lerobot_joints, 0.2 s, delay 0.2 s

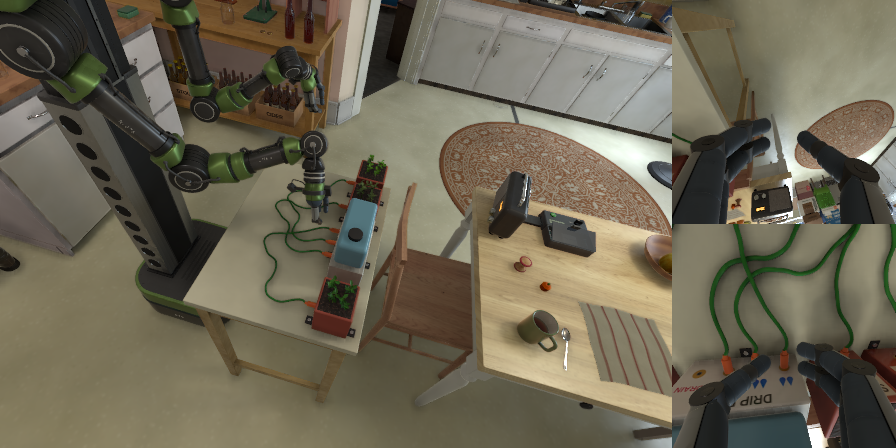R joints -23 25 86 -38 -108 -81, 615 -62 110, 19 11 -98, -10 99 9, 28, tips 0 -23 146, 12 22 147, -12 22 147. L joints 15 -4 132 -39 -86 -121, 465 407 191, 35 17 -92, 13 96 23, 29, tips 0 23 146, 12 -23 147, -12 -22 147. Torso joints 654. Base. Camera 740 -705 877, -7 63 -77, 96 25 12
{"right_j1.pos": -22.8, "right_j2.pos": 24.6, "right_j3.pos": 86.1, "right_j4.pos": -38.2, "right_j5.pos": -107.6, "right_j6.pos": -81.3, "right_grip.pos": 22, "right_thumb_x.pos": 0.0, "right_thumb_y.pos": -23.3, "right_thumb_z.pos": 145.9, "right_index_x.pos": 11.5, "right_index_y.pos": 22.2, "right_index_z.pos": 146.9, "right_middle_x.pos": -11.5, "right_middle_y.pos": 22.1, "right_middle_z.pos": 146.9, "left_j1.pos": 15.0, "left_j2.pos": -3.9, "left_j3.pos": 132.2, "left_j4.pos": -39.4, "left_j5.pos": -85.6, "left_j6.pos": -120.6, "left_grip.pos": 23, "left_thumb_x.pos": 0.0, "left_thumb_y.pos": 23.3, "left_thumb_z.pos": 145.7, "left_index_x.pos": 11.5, "left_index_y.pos": -22.6, "left_index_z.pos": 146.5, "left_middle_x.pos": -11.5, "left_middle_y.pos": -22.1, "left_middle_z.pos": 146.9, "t1.pos": 653.9, "forward.pos": 0.0, "left.pos": 0.0, "turn_left.pos": 0.0}

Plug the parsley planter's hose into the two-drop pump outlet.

{"right_j1.pos": -26.8, "right_j2.pos": 8.0, "right_j3.pos": 114.7, "right_j4.pos": -44.4, "right_j5.pos": -105.9, "right_j6.pos": -85.3, "right_grip.pos": 30, "right_thumb_x.pos": 0.0, "right_thumb_y.pos": -28.4, "right_thumb_z.pos": 145.9, "right_index_x.pos": 11.5, "right_index_y.pos": 27.1, "right_index_z.pos": 146.9, "right_middle_x.pos": -11.5, "right_middle_y.pos": 27.0, "right_middle_z.pos": 146.9, "left_j1.pos": 15.0, "left_j2.pos": -3.8, "left_j3.pos": 132.0, "left_j4.pos": -39.5, "left_j5.pos": -85.6, "left_j6.pos": -120.6, "left_grip.pos": 23, "left_thumb_x.pos": 0.0, "left_thumb_y.pos": 23.4, "left_thumb_z.pos": 145.7, "left_index_x.pos": 11.5, "left_index_y.pos": -22.2, "left_index_z.pos": 146.5, "left_middle_x.pos": -11.5, "left_middle_y.pos": -22.2, "left_middle_z.pos": 146.9, "t1.pos": 653.9, "forward.pos": 0.0, "left.pos": 0.0, "turn_left.pos": 0.0}
